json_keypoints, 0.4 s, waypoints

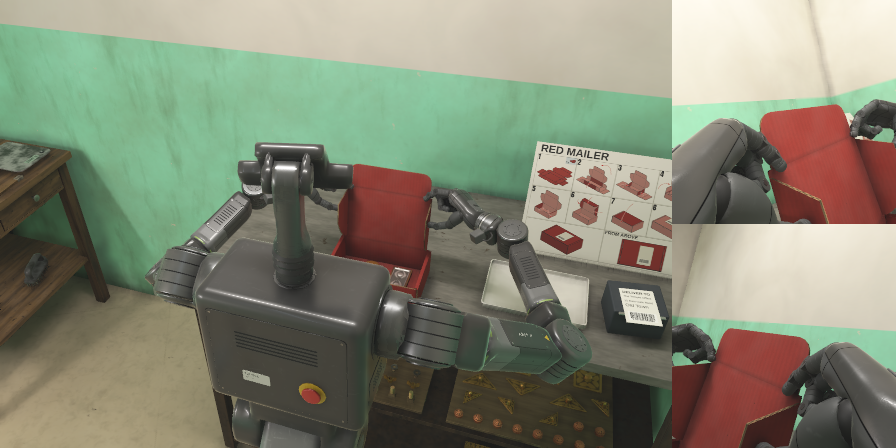R 560 -116 1045, 18 82 -54, 57 36 74, 32, tips 17 15 124, 14 80 125, 6 44 75, -10 40 66, -21 39 60. L 560 114 1044, 16 -82 -54, -57 37 -74, 32, tips 16 -15 125, 15 -80 125, 6 -43 74, -10 -40 67, -22 -39 60. Base. Camera -688 -330 1944, 75 28 -60, 33 -94 -3
{"right": {"points": [537.9, -214.6, 1109.8, 544.8, -125.6, 1025.5, 574.4, -106.7, 1063.9], "thumb": [17.2, 15.1, 124.4], "index": [13.9, 80.5, 125.3], "middle": [6.1, 43.7, 74.8], "ring": [-9.7, 39.8, 66.3], "little": [-21.3, 39.1, 60.0]}, "left": {"points": [540.2, 212.5, 1109.2, 545.0, 123.1, 1025.2, 574.3, 103.9, 1063.1], "thumb": [16.3, -15.0, 125.0], "index": [14.6, -79.9, 125.3], "middle": [6.4, -43.5, 74.5], "ring": [-10.0, -40.1, 66.5], "little": [-21.7, -39.0, 59.9]}, "base": [0.0, 0.0, 0.000]}

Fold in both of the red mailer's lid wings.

{"right": {"points": [550.8, -208.9, 1127.5, 558.5, -141.7, 1025.3, 576.3, -110.4, 1059.2], "thumb": [18.2, 17.1, 124.3], "index": [15.0, 80.1, 125.3], "middle": [6.0, 44.0, 74.6], "ring": [-9.8, 39.7, 66.2], "little": [-20.9, 38.4, 59.6]}, "left": {"points": [552.9, 206.6, 1128.0, 559.3, 139.4, 1025.8, 576.6, 107.9, 1059.4], "thumb": [18.7, -17.8, 124.9], "index": [15.6, -79.6, 125.3], "middle": [6.4, -43.5, 74.6], "ring": [-10.1, -40.4, 66.2], "little": [-20.8, -39.1, 59.7]}, "base": [0.1, 0.0, 0.000]}
